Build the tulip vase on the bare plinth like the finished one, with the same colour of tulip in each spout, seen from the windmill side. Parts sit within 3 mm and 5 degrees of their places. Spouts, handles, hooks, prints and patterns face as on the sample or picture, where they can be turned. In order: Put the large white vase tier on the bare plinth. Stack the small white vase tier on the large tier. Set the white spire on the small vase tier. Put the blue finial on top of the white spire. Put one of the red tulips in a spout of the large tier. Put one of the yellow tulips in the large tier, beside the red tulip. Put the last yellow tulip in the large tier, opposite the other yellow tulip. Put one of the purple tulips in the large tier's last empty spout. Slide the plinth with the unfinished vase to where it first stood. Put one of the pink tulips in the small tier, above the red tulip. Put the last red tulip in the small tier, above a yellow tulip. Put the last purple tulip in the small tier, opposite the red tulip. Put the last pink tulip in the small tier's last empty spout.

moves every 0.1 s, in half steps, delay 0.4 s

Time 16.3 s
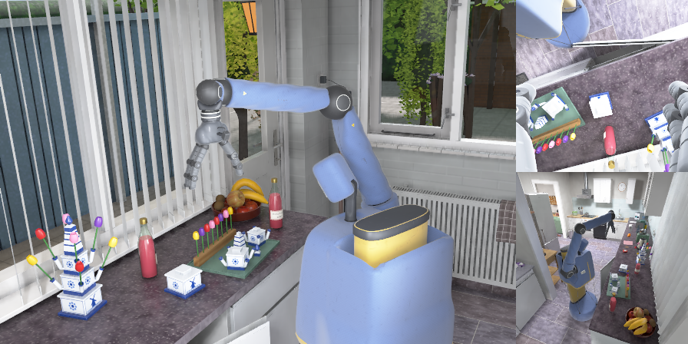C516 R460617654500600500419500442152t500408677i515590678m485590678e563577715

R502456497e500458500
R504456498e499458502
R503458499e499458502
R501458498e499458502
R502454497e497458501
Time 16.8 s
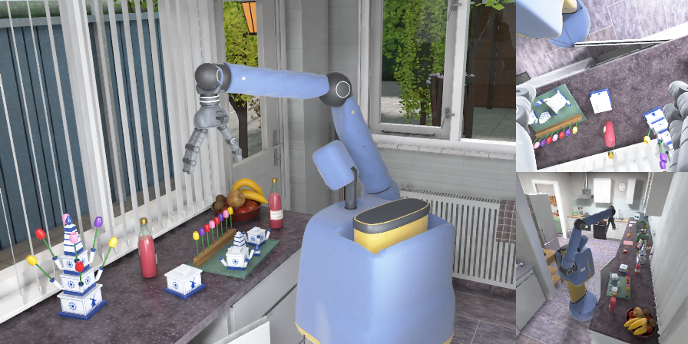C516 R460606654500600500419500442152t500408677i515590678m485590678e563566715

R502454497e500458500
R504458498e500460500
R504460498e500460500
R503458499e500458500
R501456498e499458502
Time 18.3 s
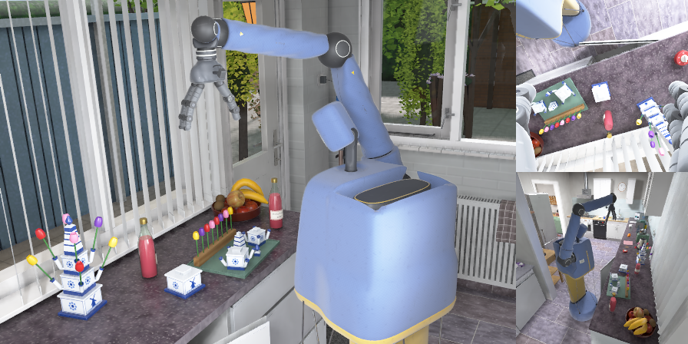C516 R460572654500600500419499442152t500408677i515590678m485590678e563532715

R502458497e499458502
R503458499e500458500
R503456499e499458502
R504456498e500458500
R502458497e500458500
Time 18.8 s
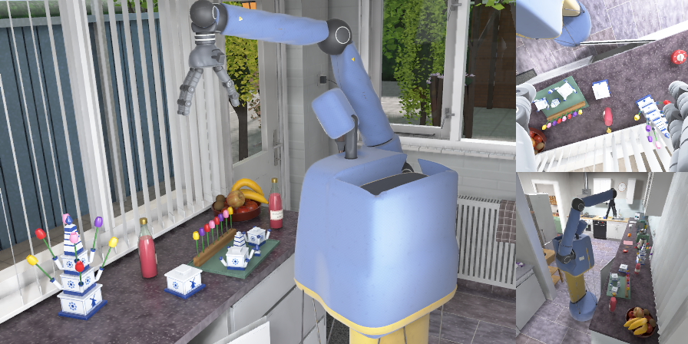C516 R460561654500600500419499442152t500408677i515590678m485590678e562521715

R502456497e499458502
R502456497e499458502
R504460498e501458498
R503468499e503458495
R503474499e503464495
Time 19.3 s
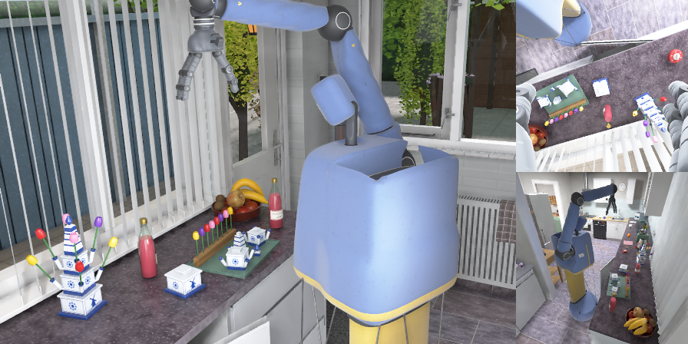C516 R460550654500600500419500442152t500408677i515590678m485590678e563510715

R502482497e501478498
R502490497e499492502
hold
R503496499
hold
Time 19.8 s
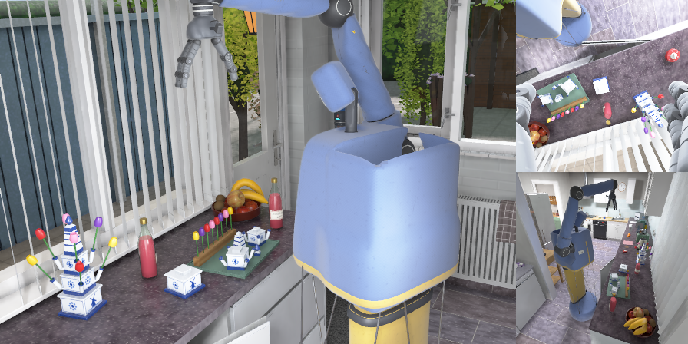C516 R460542654500600500419500442152t500408677i515590678m485590678e563499714

hold
hold
B499500503
B496501512
B493502524
B489502536
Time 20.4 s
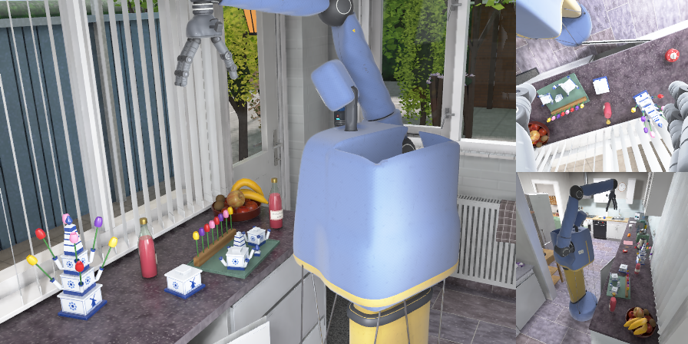C516 R460541654500600500419499442152t500408677i515590678m485590678e563498714

B485503548
B481504558
B479504566
B477504572
B476504577
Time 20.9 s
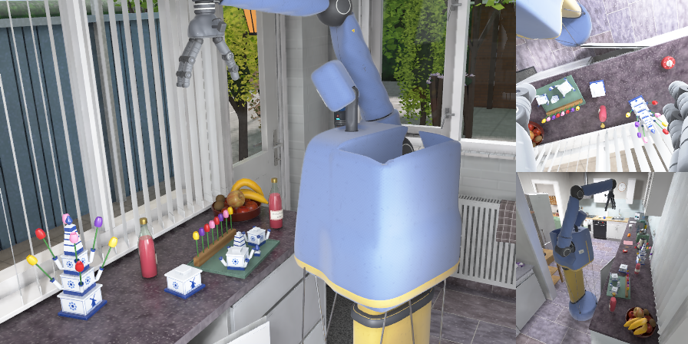C516 R462541647500600499422499438152t500408677i515590678m485590678e562498710

B475504578
B476504576
B477504574
B478504570
B481504561
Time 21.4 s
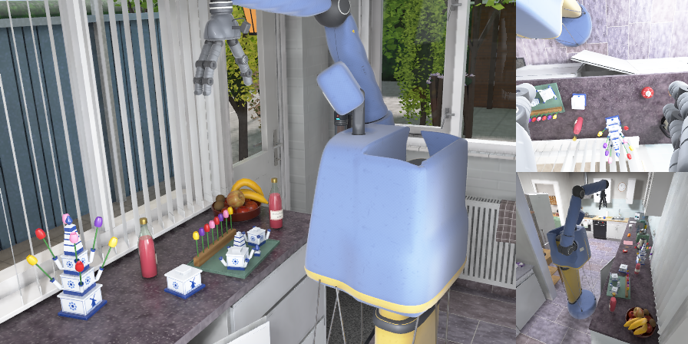C516 R479541605500600500441500419152t500408677i515590678m485590678e558498695

B484503552
B487502542
B490502530
B495501516
hold
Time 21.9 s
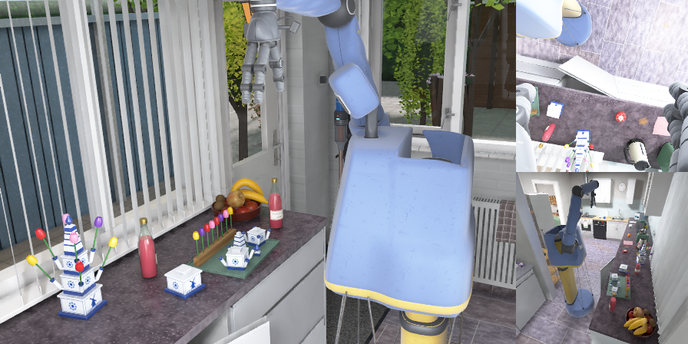C516 R506541571500600500464500407152t500408677i515590678m485590678e559498678

hold
hold
hold
hold
hold
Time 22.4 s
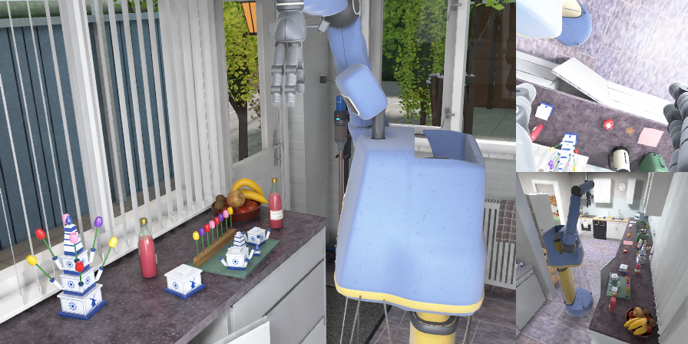C516 R518541560500600500473500404152t500408677i515590678m485590678e560498672

hold
hold
hold
hold
R504498501500502500500
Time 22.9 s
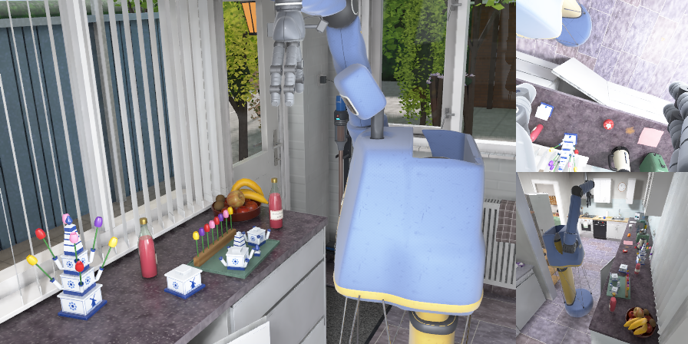C516 R517541561500600499473499404152t500408677i515590678m485590678e560498672

R503498502498506499500
R501498503498510499500
R498498506499514497500
R497498508498518496500
R494496508496524495500
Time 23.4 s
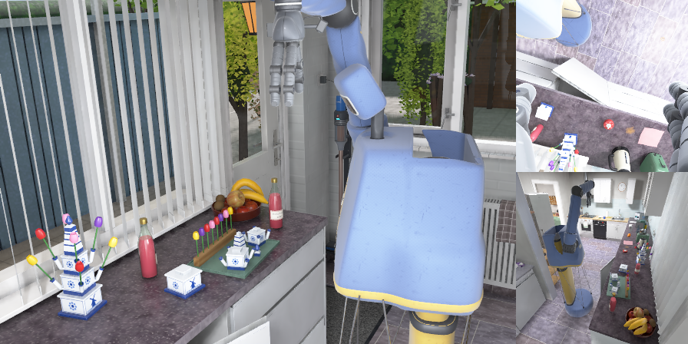C516 R517541561500600499472500404152t500408677i515590678m485590678e560498673

R493496510496528495500
R491496513496532495500
R488496514496536492500
R487498516496540492500
R481500518497544491500
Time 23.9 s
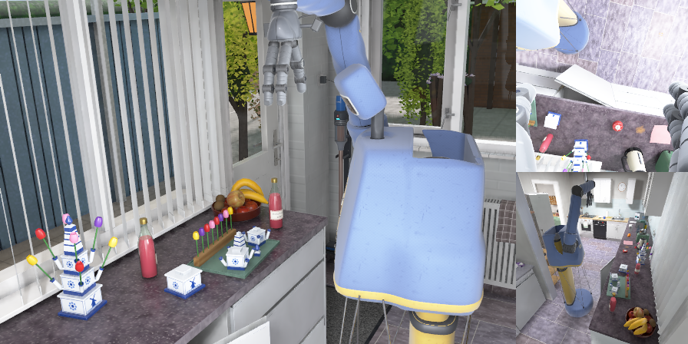C516 R516541563503600497458499409152t500408677i515590678m485590678e559497676

R479496520495548489500
R477498521495550489500
R474500521496554488500
R472500524494558487500
R468502527496562485500
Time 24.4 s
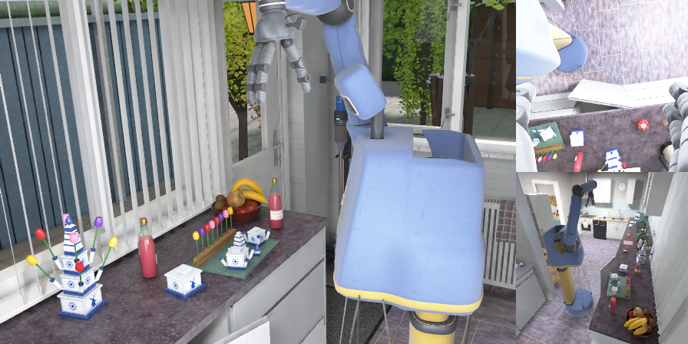C516 R511541566509599492429500429152t500408677i515590678m485590678e558496683

R463502531497566483500
R457506532498568482500
R453508534498570482500
R451510537499572480500e489502545
R449512541500574478500
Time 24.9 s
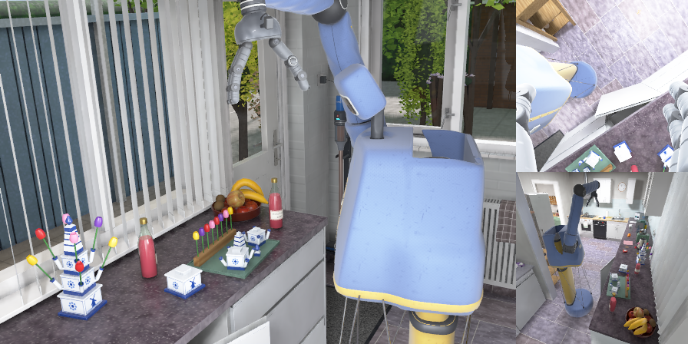C516 R503541573515597481404510474152t500408677i515590678m485590678e555495694

R447516544500576478500
R442520550501580477500
R440524554502580475500
R438528557501580474500
R435532562502582472500
